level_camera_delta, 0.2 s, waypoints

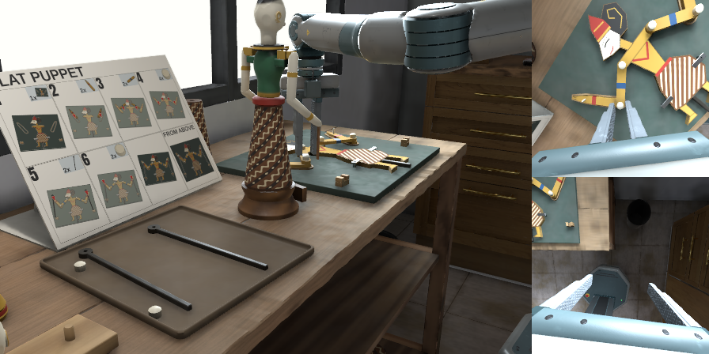R 658 79 1448, 0 100 0, 65 0 76, 128. L 92 306 1151, 0 100 0, 97 0 22, 24. Base. Camera 365, 0 31 95, 100 0 0

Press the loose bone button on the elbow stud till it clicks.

R500501500 L500510500500500500500 B500500500
